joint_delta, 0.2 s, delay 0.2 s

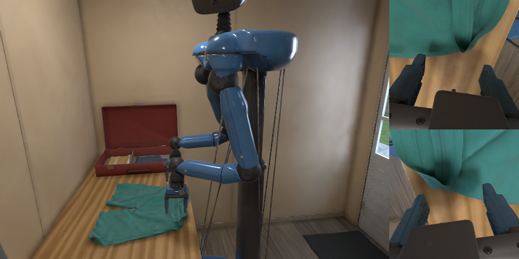R joints 0 -29 117 0 -85 -90, 268 -215 95, 6 0 -100, 100 0 6, 75. L joints -30 -23 115 -2 -89 -61, 275 114 101, 6 1 -100, -100 0 -6, 75. Torso joints 837. Base. Camera 297 1166 785, -11 -96 -27, -99 12 -2

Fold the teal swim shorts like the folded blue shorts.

R480492488500517520500 L484496487504513517500 B500500500
